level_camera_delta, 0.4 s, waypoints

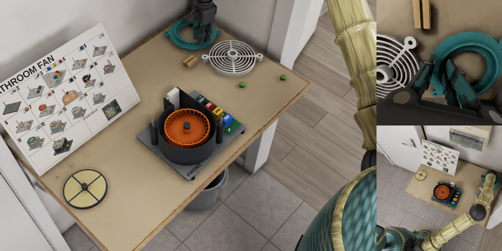R 53 1097 1240, -1 100 0, -52 0 85, 23. Base. Camera 2008, 0 80 60, 100 0 0

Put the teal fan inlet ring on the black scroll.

R499514500 B500500500
